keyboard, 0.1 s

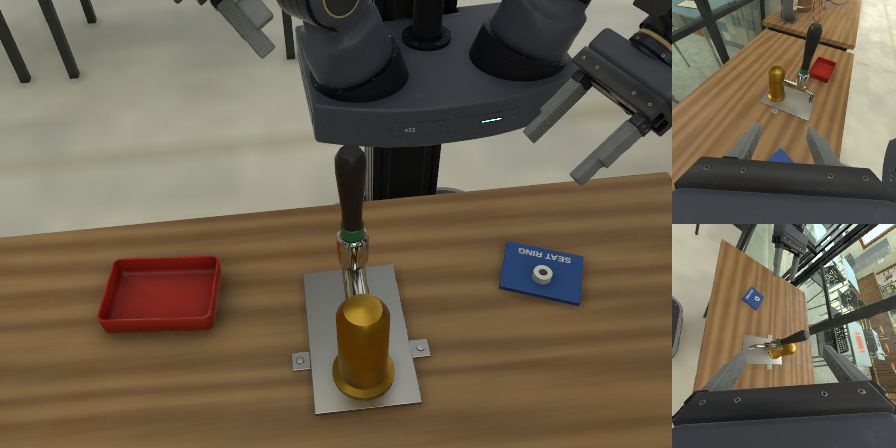R -90 333 585, 64 59 -48, 11 -69 -71, 110. L 217 437 507, -69 64 -33, -43 0 90, 66. Camera 658, -3 73 68, 100 4 0

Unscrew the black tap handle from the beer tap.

R> d5 f2 s6 q3 j3 x40
